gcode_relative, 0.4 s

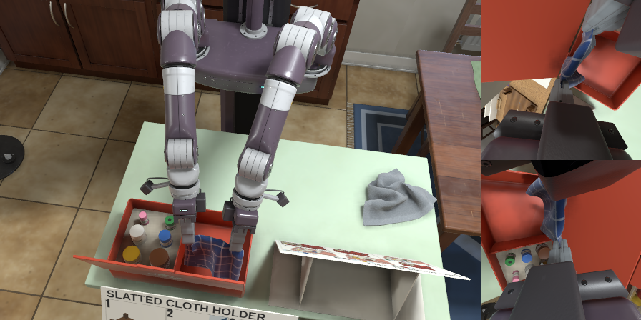R 659 -67 222, 45 10 -89, 87 15 46, 3. L 662 48 220, 45 -11 -89, -88 -21 -42, 3. Base. Camera 1080 90 1155, -58 -6 -81, -14 99 3

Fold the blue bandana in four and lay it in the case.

T1 G91 G1 X27.7 Y0.0 Z-48.9 A-0.3 B-1.6 C-0.1 S5.4
T2 G91 G1 X28.4 Y-0.9 Z-49.3 A0.1 B-2.0 C-0.1 S5.0
